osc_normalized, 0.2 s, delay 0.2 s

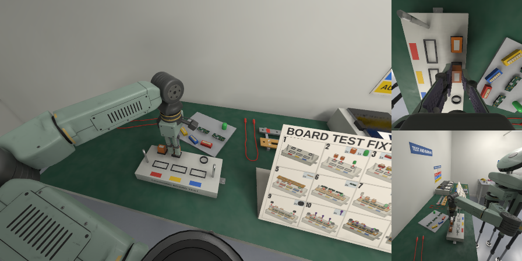R 626 52 85, 0 0 -100, 96 -29 0, 19. Base. Head -3 43. Camera 239 -4 533, 73 -4 -69, -5 -100 0

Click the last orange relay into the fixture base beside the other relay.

[0.001, 0.007, -0.041, 0.000, 0.000, 0.000, 1.00, 0.000, 0.000, 0.000, 0.000, 0.000]
